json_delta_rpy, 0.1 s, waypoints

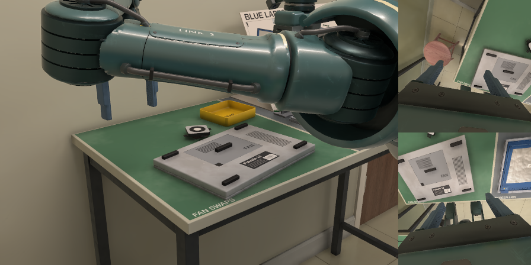R 342 -105 198, 0 4 -100, 0 -100 -4, 94. L 469 246 167, 0 0 -100, 0 -100 0, 95. Base. Camera -198 720 425, 66 -65 -36, -71 -71 -2

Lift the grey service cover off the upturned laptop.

{"right": {"position": {"x": 16.1, "y": 4.5, "z": -20.9}, "rotation": {"roll": 3.3, "pitch": 0.0, "yaw": -0.1}, "grip": 0.62}, "left": {"position": {"x": -4.7, "y": -13.2, "z": -6.3}, "grip": 0.64}, "base": {"forward": -0.2, "left": 0.7, "turn_left": -0.1}}
